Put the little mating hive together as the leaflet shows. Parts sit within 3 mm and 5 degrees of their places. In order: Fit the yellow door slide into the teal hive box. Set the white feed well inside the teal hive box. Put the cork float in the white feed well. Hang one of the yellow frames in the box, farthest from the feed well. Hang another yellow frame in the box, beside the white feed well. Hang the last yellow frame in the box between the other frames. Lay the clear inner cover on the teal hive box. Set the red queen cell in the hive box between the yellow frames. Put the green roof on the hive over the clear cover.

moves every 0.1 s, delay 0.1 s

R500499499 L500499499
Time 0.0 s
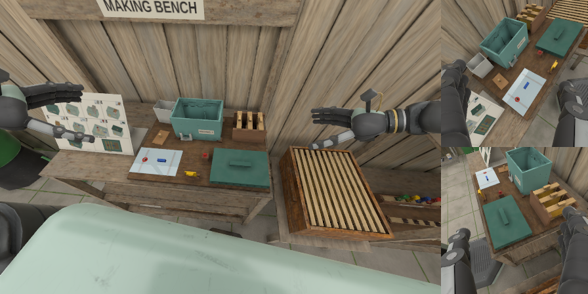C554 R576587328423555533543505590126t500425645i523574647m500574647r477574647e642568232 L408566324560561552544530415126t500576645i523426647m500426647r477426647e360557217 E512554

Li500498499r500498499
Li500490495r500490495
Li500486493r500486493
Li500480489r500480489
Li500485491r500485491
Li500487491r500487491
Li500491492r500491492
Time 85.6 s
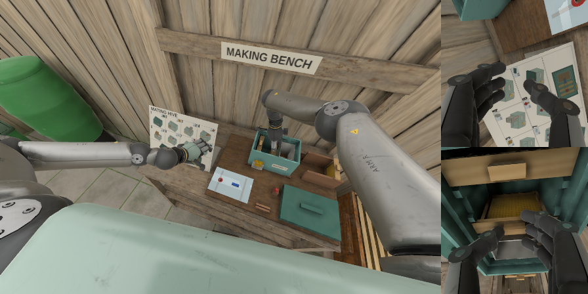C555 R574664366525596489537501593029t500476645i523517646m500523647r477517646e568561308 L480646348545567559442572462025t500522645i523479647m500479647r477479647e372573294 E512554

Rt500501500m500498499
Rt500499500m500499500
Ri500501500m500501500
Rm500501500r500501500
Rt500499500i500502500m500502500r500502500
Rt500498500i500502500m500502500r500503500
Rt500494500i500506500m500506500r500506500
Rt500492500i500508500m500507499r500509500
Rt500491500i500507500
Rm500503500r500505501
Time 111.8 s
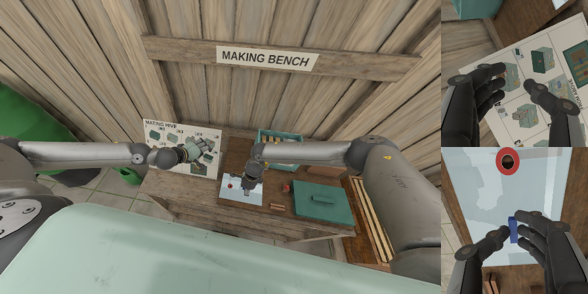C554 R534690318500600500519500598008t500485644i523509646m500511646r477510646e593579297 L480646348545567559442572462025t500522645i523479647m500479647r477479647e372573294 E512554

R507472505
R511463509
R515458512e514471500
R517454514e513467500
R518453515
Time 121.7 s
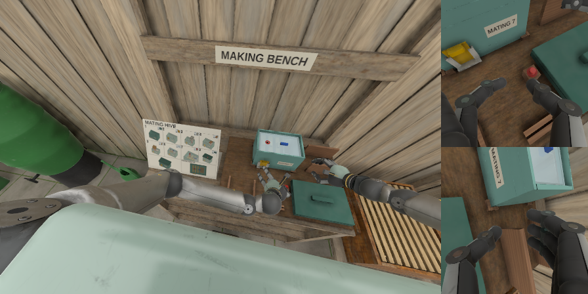C554 R619665333477567570526435571036t500473645i523526647m500526647r477526647e642564228 L572673316549567556573504432027t500527645i523398629m500481646r477399630e455622296 E512554

L515510493e518502489
L509507495i500499499e512501493
L504503497
L501500498
hold
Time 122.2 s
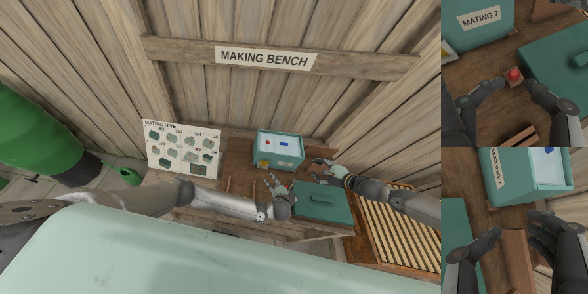C554 R618666333476567570526435571036t500473645i523526647m500526647r477526647e642564228 L581679312549567556575500434026t500523645i523399631m500479647r477397629e464623291 E512554

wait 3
L498499500
R498499500
L498499500
hold
hold
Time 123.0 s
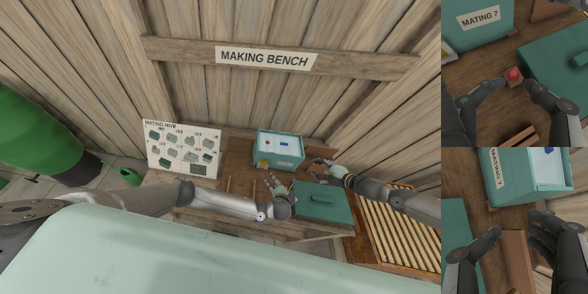C554 R618666334476567570526435571036t500473645i523526647m500526647r477526647e642564228 L581679313549567556575500433026t500523645i523399631m500479647r477397629e464624291 E512554

hold
L501503503500499499500
L504508506
L505510508
L506510508
L506508507
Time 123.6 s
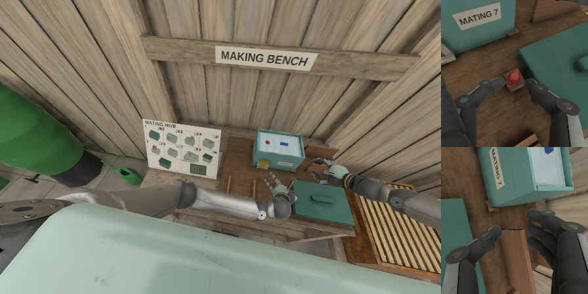C554 R618666334476567570526435571036t500473645i523526647m500526647r477526647e642564229 L582682315549567556575500434026t500523645i523399631m500479647r477397629e466624289 E512554

L504507505
R498498499
L500500500
hold
Lt500496500m500503500
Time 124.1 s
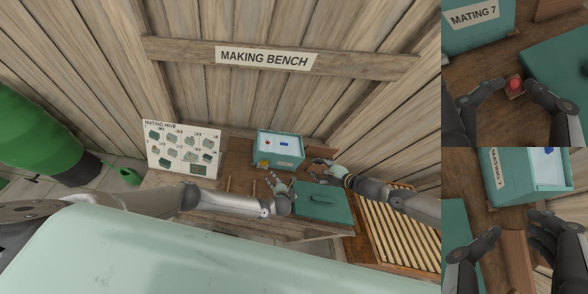C554 R618665334476567570526435571036t500473645i523526647m500526647r477526647e642564228 L585685318549567556575500434026t500523645i523399631m500479647r477397629e468624287 E512554

Lt500494500m500505500
hold
Lt500494500m500505500
Lt500494500m500505500
Lt500494500m500505500
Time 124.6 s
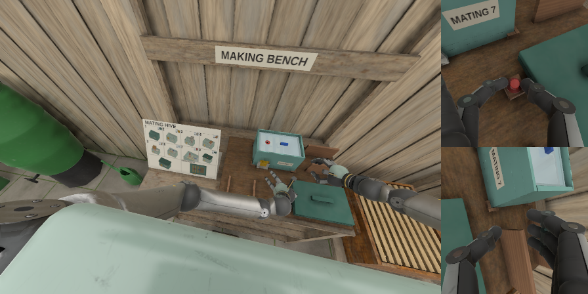C554 R618665334476567570526435571036t500473645i523526647m500526647r477526647e642564228 L585685318549567556575500434016t500517645i523399631m500484647r477397629e468624287 E512554

Lt500494500m500505500
Lt500498499i500499499m500504499
Lt500497498i500501501m500507497r500503503
Lt500497498i500503503r500505504
Lt500494498i500504503m500508497r500506505
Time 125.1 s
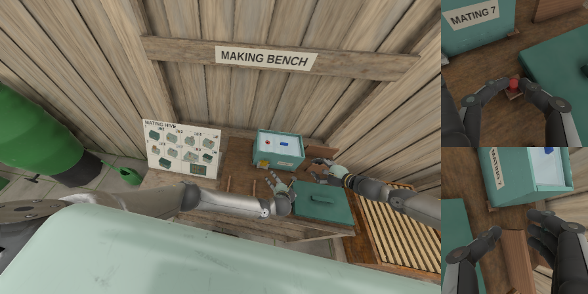C554 R618665334476567570526435571036t500473645i523526647m500526647r477526647e642564228 L585685318549567556575500434010t500514646i523399631m500486647r477397629e468624287 E512554

Li500504503r500505504
Li500504503r500506505
Li500505504r500506504
hold
L498496499i500503502m500507498r500501500
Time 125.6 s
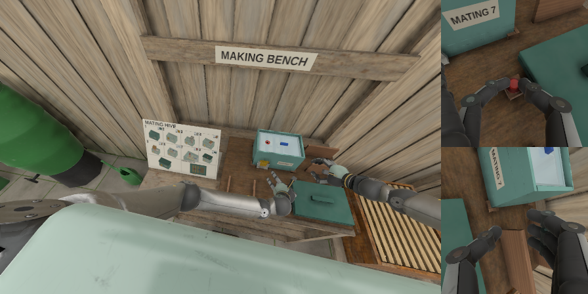C554 R618665334476567570526435571036t500473645i523526647m500526647r477526647e642564228 L585685318549567556575500434009t500514645i523405636m500487647r477406637e468624287 E512554

L498490500i500499499r500502501
L499481501r500501501e499496508
L499472501t500495498i500500499r500501501e498494511
L497466505
L493463514i500503502
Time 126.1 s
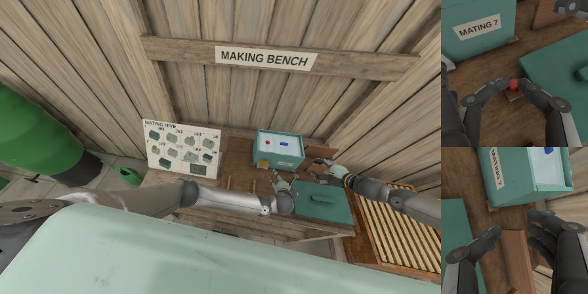C554 R618665334476567570526435571036t500473645i523526647m500526647r477526647e642564228 L585678318549567556575500434009t500513645i523407637m500486647r477409638e467623290 E512554

L491460522
L489457528
L488456530e489497509
L487457532e491498507
L486460535
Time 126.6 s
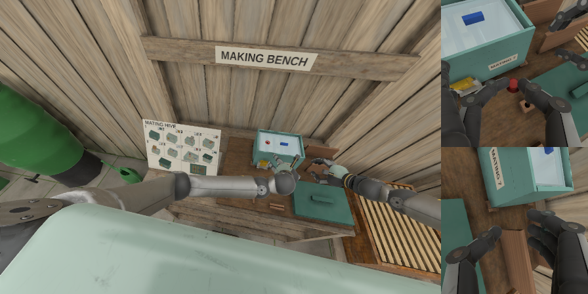C554 R618666334476567570526435571036t500473645i523526647m500526647r477526647e642564228 L580657330549567556575500434009t500513645i523410638m500486647r477409638e460621296 E512554

L484468539
L482478544
L481491546499500500500
L481502546e500499502
L483511543e498496506
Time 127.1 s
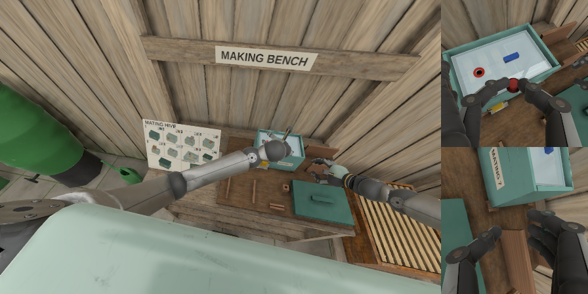C554 R618665334476567570526435571036t500473645i523526647m500526647r477526647e642564228 L572643353549567555575499434009t500513645i523410639m500486647r477409638e458623295 E512554

L485513536e498495507
L488512527
L491509519
L494505511
L496502505
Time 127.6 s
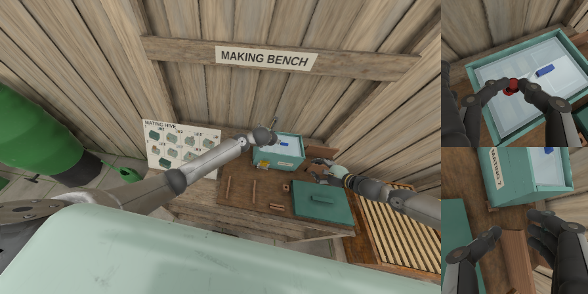C554 R618666333476567570526435571036t500473645i523526647m500526647r477526647e642564228 L566649371549568555575499434009t500513645i523410639m500486647r477409638e457621297 E512554

hold
hold
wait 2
L499503498
L499507497
L499510497
